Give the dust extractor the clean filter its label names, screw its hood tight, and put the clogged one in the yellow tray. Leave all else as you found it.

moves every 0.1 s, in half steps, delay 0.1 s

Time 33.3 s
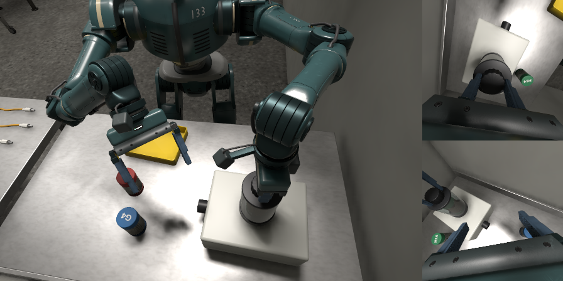C554 R470609307532578446414500449110e397611363 L522617302499600499494501600048e560579365

L504500504502382498500
L504500504502382498500
L504500504504384498500
L502500506504384498500
L502500506504384498500e498490502
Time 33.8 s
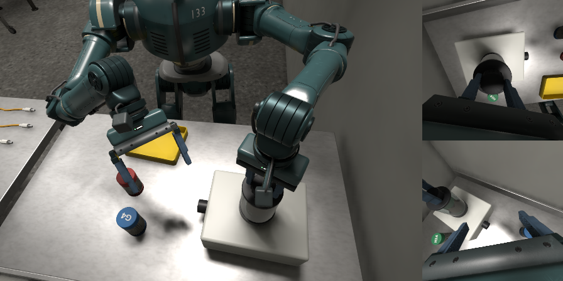C554 R470609307532578446414500449110e397611363 L523616302499600499410500543048e560579366

L502500506504384498500
L502500506504384498500
L500500506504384498500
L500500506504384498500
L500500506504384498500
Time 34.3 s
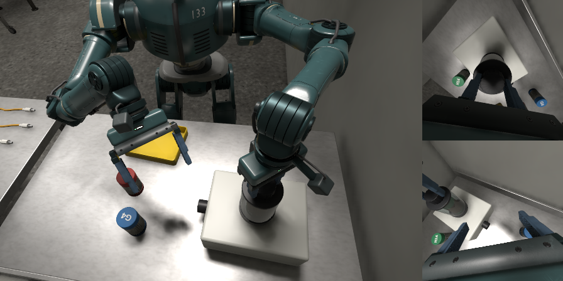C554 R470609307532578446414500449110e397611362 L523616302500600499419499442048e560577366

L500498506504384498500
L498496506504384498500
L498494504504384500500
L498490504504388500500
L498488504504400500500
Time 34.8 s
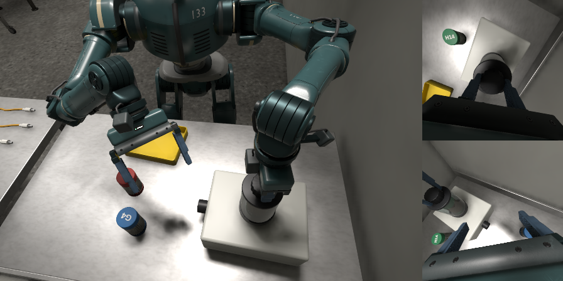C554 R470609307532578446414500449110e397611362 L523616302500600499513499401048e560576366

L498492502502418500500
L500496500500452498500
hold
L500498500500498500500
hold
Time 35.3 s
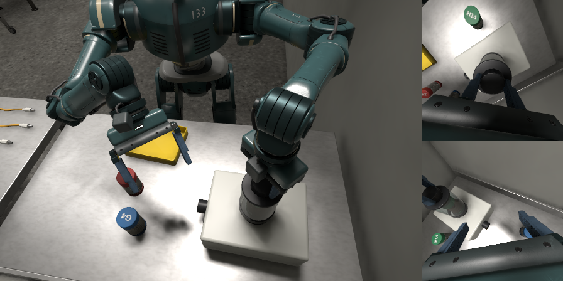C554 R470609307532578446414500449110e397611362 L523614303500600500558500419048e559575366

L500496500
L500480500
L500460500
L500434500
R502500500500500500485 L500416500e472448506
R518502502500498500500 L504402502e464430512
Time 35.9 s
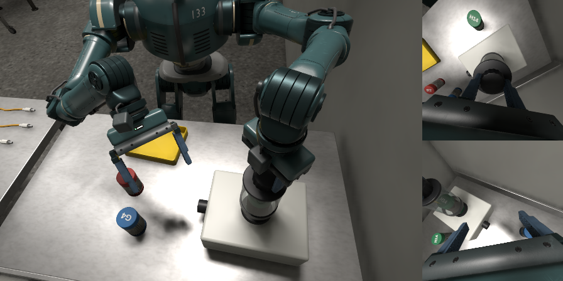C554 R470609307532578446414500449109e397611362 L523604302500600500558500419048e557571366

R538506502500496500500 L516400506e466430518
R562508501500494500500 L550426516e506446528
R584510501500494500500 L584462527e552466537
R598512501498492500500 L604488533e574478545
R602514501498492500500 L606496533e574490545
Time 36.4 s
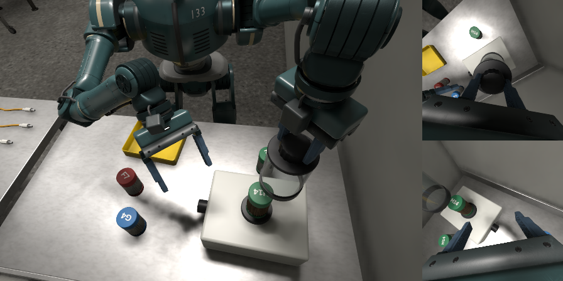C554 R485611307534578448416500446095e407610361 L536585307500600500558500419048e556556373

R600514501500492498500 L598498533e566500541
R600514503500492498500 L590500529
R592512503498492500500 L566500521
R578510501498492500500 L542498514
R556508501 L520498506
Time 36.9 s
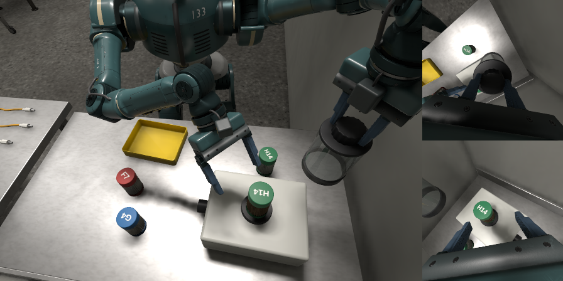C554 R512614308538578450421500439095e427607360 L559586314500600500558500419048e573556383

R534504500500496498500
R516500500
R504500500
hold
hold
hold
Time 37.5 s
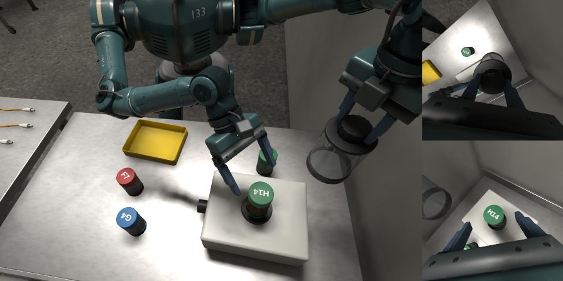C554 R518615308540578451422500437095e434605361 L561585315500600500558500419048e574556384

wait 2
R506518492500500500480
R512538482
R518550478
R520550476e512502504
R516546478e512498502 L500498502
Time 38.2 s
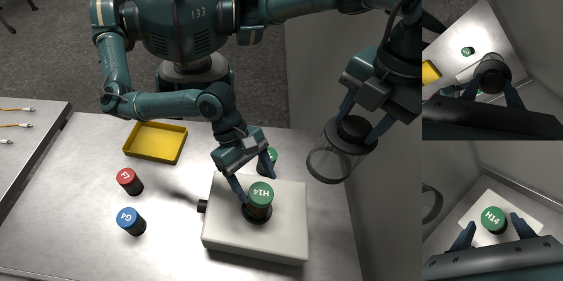C554 R521624304540578451422500437075e435607362 L561586315500600500558500419048e574556384

R512536482
R508520492
R502506498
hold
R498500500500500500476
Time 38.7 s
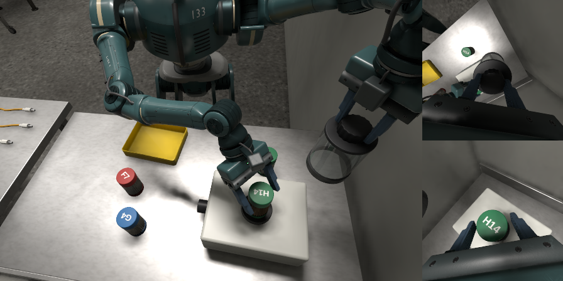C554 R524630301540578451422500437075e438608363 L561585315500600500558500419048e574556384

hold
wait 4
R500498500500500500495
hold
hold
hold
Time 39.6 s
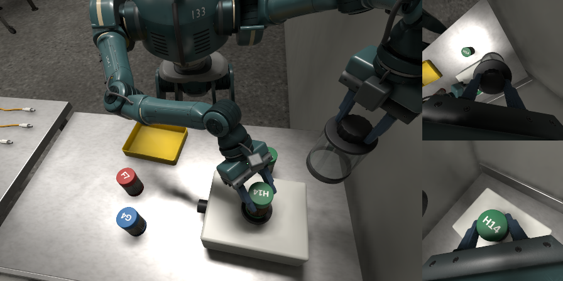C554 R523630301540578451422500437055e438608363 L561585315500600500558500419048e574556384

R500500500
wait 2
R500482500
R500462500
R496442500
R488438504500502500500
R452454516500508500500
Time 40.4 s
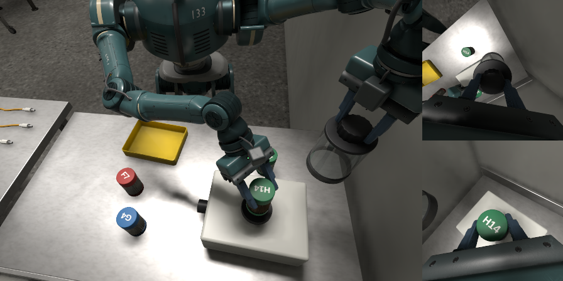C554 R523623301540578451422500437055e438604362 L561585315500600500558500419048e574556384

R416478531500512500500
R396494537500516500500
R394500539500516502500
R394502539502516502500e414532503
R394502539502516500500
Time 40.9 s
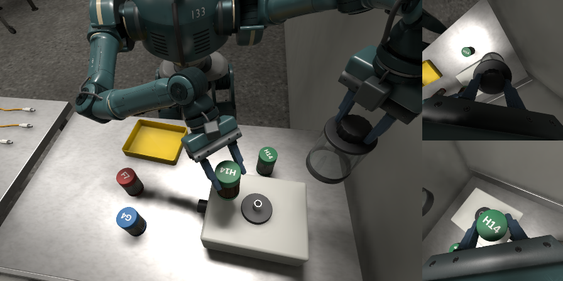C554 R502616308534577446416500446055e419607359 L561585315500600500558500419048e574556384

R394502539502516500500
R394502539500516500500
R394502539500516502500
R394502539502516502500
R394502539502516500500e412502531
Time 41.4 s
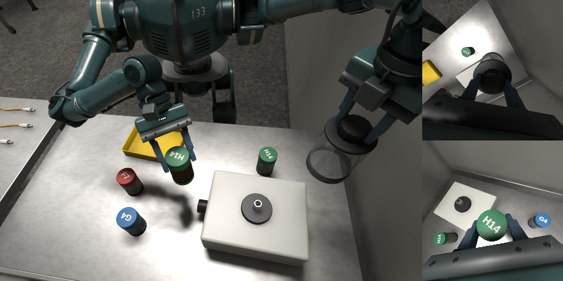C554 R474616319526577442409500459055e396613363 L561585315500600500558500419048e574556384

R396502539502514500500e406490537
R408502535502512500500e418490539
R424500529502512502500
R448502521500508502500
R470502512500504500500
